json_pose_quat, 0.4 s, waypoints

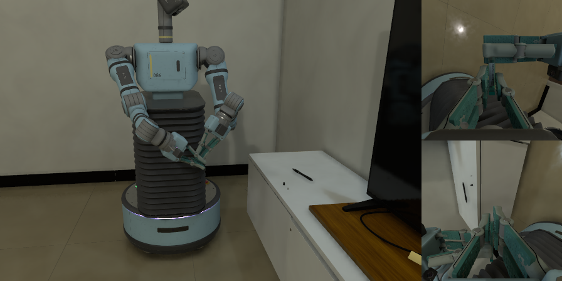R 450 107 558, -21 77 -60, 7 -60 -80, 5. L 402 110 573, 17 -57 -80, 22 -77 60, 11. Camera 1545 0 963, -95 12 -28, 13 99 0
{"right": {"position": [0.450, 0.107, 0.558], "rotation": [0.442, -0.890, -0.078, 0.081], "gripper": 0.005}, "left": {"position": [0.402, 0.110, 0.573], "rotation": [0.310, 0.941, 0.130, 0.045], "gripper": 0.011}}

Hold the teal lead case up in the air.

{"right": {"rotation": [0.446, -0.888, -0.078, 0.084], "gripper": 0.000}, "left": {"position": [0.401, 0.110, 0.572], "rotation": [0.310, 0.941, 0.129, 0.044], "gripper": 0.025}}
